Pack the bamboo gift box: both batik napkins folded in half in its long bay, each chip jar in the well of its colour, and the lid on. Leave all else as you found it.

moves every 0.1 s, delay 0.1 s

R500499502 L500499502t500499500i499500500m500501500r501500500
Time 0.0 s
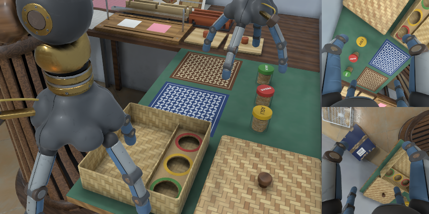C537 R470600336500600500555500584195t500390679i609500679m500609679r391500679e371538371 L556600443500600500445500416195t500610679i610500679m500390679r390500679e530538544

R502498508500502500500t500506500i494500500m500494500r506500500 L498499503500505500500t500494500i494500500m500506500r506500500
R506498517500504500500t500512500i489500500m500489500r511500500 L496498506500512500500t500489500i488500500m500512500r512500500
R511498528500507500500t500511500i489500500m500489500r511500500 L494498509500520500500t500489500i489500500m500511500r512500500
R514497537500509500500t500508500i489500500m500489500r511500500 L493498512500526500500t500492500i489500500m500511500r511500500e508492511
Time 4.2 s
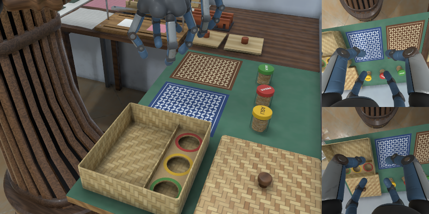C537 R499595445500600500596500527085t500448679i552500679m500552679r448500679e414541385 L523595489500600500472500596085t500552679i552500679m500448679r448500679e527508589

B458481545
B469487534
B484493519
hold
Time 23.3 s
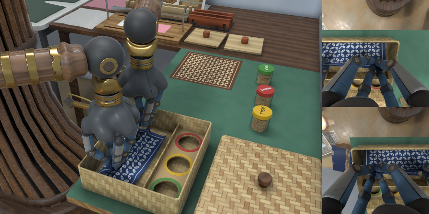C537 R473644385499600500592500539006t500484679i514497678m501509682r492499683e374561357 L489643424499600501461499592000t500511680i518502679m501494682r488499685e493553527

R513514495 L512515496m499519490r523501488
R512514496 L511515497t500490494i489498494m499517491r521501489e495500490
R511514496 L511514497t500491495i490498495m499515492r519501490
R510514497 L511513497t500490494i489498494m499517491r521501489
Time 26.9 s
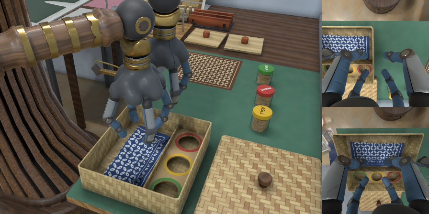C537 R487628403500600500592500539075t500452679i547500679m500547679r453500679e393557359 L502628440500600499461501592072t500546679i545500679m500455679r455500679e502546545

R510498553t500499500i502500500m500502500r498500500e533508519 L511499554e503503548
R511498553e534508521 L511500554e501502548
R511498553e535507523 L511500555e499500548
R511499554e535507525 L512499554e497499548
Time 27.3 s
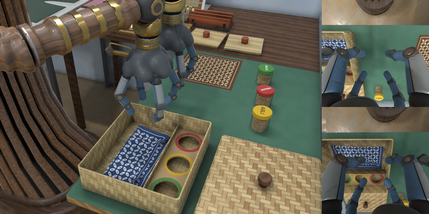C537 R493628429500600500592500539085t500448679i552500679m500552679r448500679e410561370 L508628466500600499461501592085t500552679i552500679m500448679r448500679e503548574

R511499554e535506527 L512499554e494498547
R512499553e534504529 L511499554e492496547
R511499553e534503531 L511500554e490495546
R511500553e533503532 L511501553e489495544
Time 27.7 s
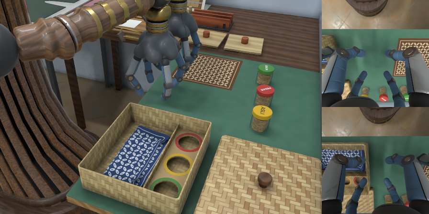C537 R498628452500600500592501539085t500448679i552500679m500552679r448500679e425563382 L513627490500600499461501592085t500552679i552500679m500448679r448500679e499546596

R511501553e531503534 L511502552e487495543
R511502552e530502536 L511502552e485495541
R510504552e528501537 L511503552e483494540
R510505552e527500538 L511505552e482494538
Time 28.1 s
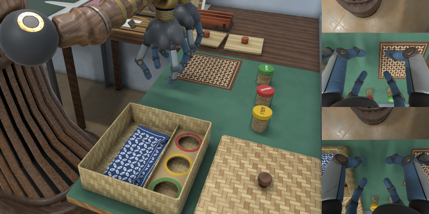C537 R503628473499600499592501539085t500448679i552500679m500552679r448500679e435564394 L518628510500600499461500592085t500552679i552500679m500448679r448500679e494544611

R511505551e525499540 L511506552e481494536
R511506551e524498541 L510506552e480494534
R511506551e522497542 L510506551e479493532
R510506550e520496543 L510506551e479493529
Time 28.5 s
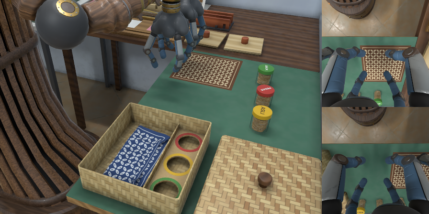C537 R508632499499600499592501539085t500448679i552500679m500552679r448500679e449563417 L523632536499600499461500592085t500552679i552500679m500448679r448500679e482541633

R510506549e518495544 L510506549e479493527
R510506547e516494543 L510505547e481494523
R508504538 L508504538e485495517
R505502526 L505502527
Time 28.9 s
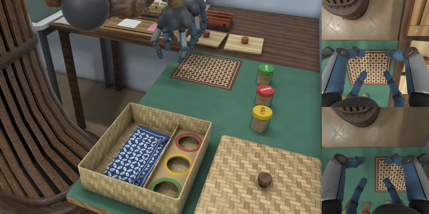C537 R513635520499600499592501539085t500448679i552500679m500552679r448500679e456560435 L528635558499600500461500592085t500552679i552500679m500448679r448500679e473538644

R503500512 L502500513
L499499503
R499499498
L499499499
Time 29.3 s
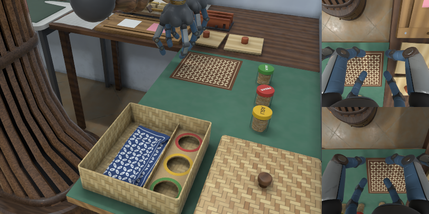C537 R514635526500600500592500539085t500448679i552500679m500552679r448500679e457560438 L529635563499600500461500592085t500552679i552500679m500448679r448500679e471537645

hold
R499499500
hold
R499499498 L498499498
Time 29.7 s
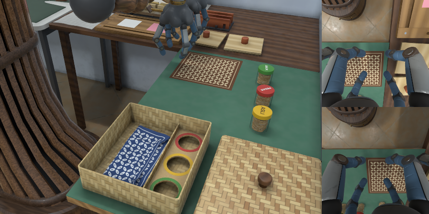C537 R514635526500600500592500539085t500448679i552500679m500552679r448500679e457560438 L529635563499600500461500592085t500552679i552500679m500448679r448500679e471537645

hold
hold
hold
hold
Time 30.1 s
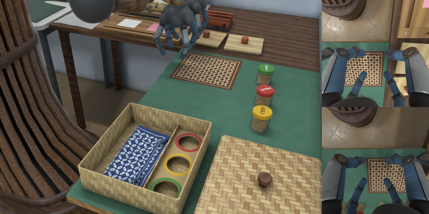C537 R514635525500600500592500539085t500448679i552500679m500552679r448500679e457560438 L529635563499600500461500592085t500552679i552500679m500448679r448500679e471538645

R496509501501499501500 L496509499
R494520503501499502500 L493520498501500501500
R493530504501500502500 L492530498501500502500
R493535504501500502500 L492534498501500502500
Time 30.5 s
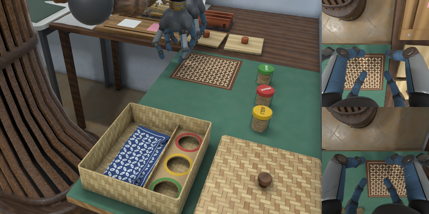C537 R513643527497600501592502539085t500448679i552500679m500552679r448500679e455563440 L527643562498600501461498592085t500552679i552500679m500448679r448500679e471542643

R495534502501500502500e495509511 L494533498501500502500e504515488
R497527500e497505509 L497527499
R499518499501500500500 L499518499
R497512499 L497512499501500500500
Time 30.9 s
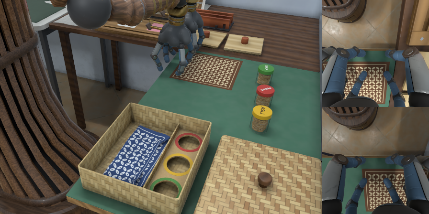C537 R512655527495600502592504539085t500448679i552500679m500552679r448500679e453566443 L526655562495600502461497592085t500552679i552500679m500448679r448500679e471547640

R490505496 L490505496
R482502492 L482501492
R477501490 L477501490
R476501489r499496501 L476501489m502499501
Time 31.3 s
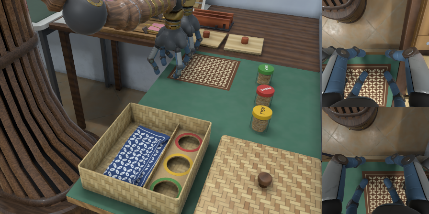C537 R506657525496600502592503540086t500448679i552500679m500553679r448503678e450570438 L520657560496600502460496592084t500552679i552500679m498448678r446500679e470549640

R476501490m500499500r499496501 L476501490r502500500
R476501490e492507486 L476501490m503499501r503500500
R476501490r498495501 L475501490
R476501489r498494501 L476501490m505498501
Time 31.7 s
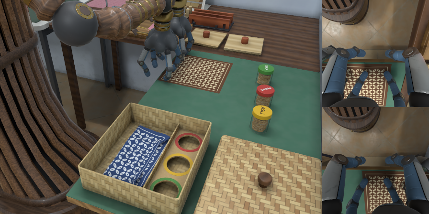C537 R497657521496600502592502540086t500448679i552500679m500553679r449502678e445574431 L511657556497600502460497592084t500552679i552500679m497449678r447500679e467551641

R477501490r497494501 L477501490
R479501491 L479501491500501502500m505498501r502500500
R487501494r497494501 L486501494m505497501
Rr497495502
